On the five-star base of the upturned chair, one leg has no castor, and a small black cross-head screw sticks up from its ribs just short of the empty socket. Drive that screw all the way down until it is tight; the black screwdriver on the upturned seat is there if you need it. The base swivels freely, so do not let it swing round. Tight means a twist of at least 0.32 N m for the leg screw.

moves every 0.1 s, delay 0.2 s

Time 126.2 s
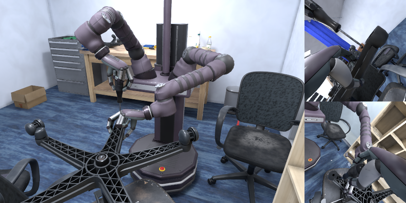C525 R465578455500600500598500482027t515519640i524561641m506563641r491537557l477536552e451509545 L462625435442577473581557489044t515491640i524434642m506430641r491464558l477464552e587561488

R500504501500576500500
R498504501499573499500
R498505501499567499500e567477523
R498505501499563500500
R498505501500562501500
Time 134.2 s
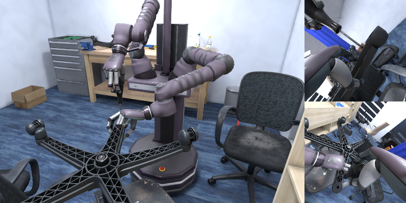C525 R465579454502600501449501414027t512519640i524559640m506562639r491537557l477536552e509501559 L462625435442577473581557489044t515491640i524434642m506430641r491464558l477464552e587561487

R501500501500578502500
R500501502501579502500t511527493
R500501503501571502500
R499501503501558501500
R500500503501526501500
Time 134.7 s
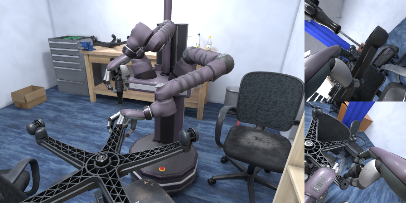C525 R464579453501600499400501503027t513519640i524560640m506562640r491537557l477536552e520529542 L462625435442577473581557489044t515491640i524434641m507431641r491464558l477464552e587560488

R500499503501492500500e505501503
R502496503501463500500
R502492502501447500500
R501488502500436500500
R501487502500429501500t500526493i497486495m500490495
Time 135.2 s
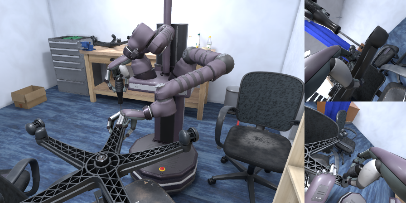C525 R465579453501600500400501495027t522518640i524561640m505560639r491537557l477536552e522528544 L462625435442577473581557489044t515491640i524434641m507431641r491464558l477464552e587560488

R500491503499427501500
R501496503499427501500t496526493i498486495
R501499503499428500500
R501499502499429500500
R501497502498430500500e384459511
